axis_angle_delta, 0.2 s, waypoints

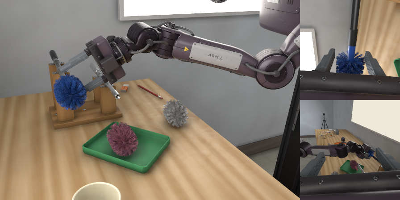R 469 -245 416, 24 97 -7, 96 -22 19, 110. L 754 92 187, 88 16 -45, -44 -7 -89, 63. Camera 717 767 431, -21 -89 -41, -97 22 2

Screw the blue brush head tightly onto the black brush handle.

right position: 0.0 0.0 0.0; rotation: -0.65 -0.75 0.11 0.1
left position: -2.6 -0.5 2.2; rotation: -0.21 0.98 0.00 7.1; gripper: 9.6
